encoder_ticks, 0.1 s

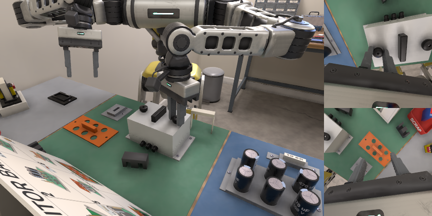R joints 91 56 -76 130 -100 93 37, 398 -181 193, 37 4 -93, 56 -81 19, 60. L joints 82 32 -82 101 -96 95 26, 436 106 99, 0 0 -100, -67 -74 0, 25. Torso joints 387. Base. Camera 863 171 408, -82 -20 -54, -22 97 -2
3085,2683,1187,3533,914,3106,2466,60,2983,2414,1113,3196,957,3128,2346,25,387,0,0,2048

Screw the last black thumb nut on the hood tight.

3085,2683,1188,3533,914,3106,2466,60,2989,2415,1106,3197,961,3123,2034,0,387,0,0,2048
